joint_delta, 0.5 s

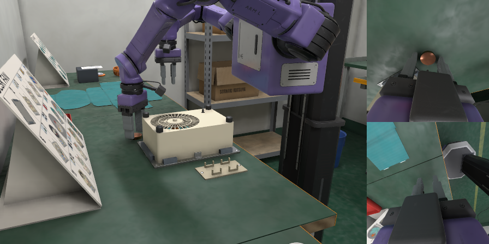R joints 137 70 45 137 71 95 -60, 356 -240 918, 0 0 -100, -100 -2 0, 26. L joints 120 3 39 90 -33 -57 39, 499 36 822, 0 0 -100, -54 -84 0, 54. Torso joints 695. Base. Camera 508 963 1163, -16 -93 -32, -98 17 -1

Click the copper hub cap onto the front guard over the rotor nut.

L492495496496494509499460 B500500500
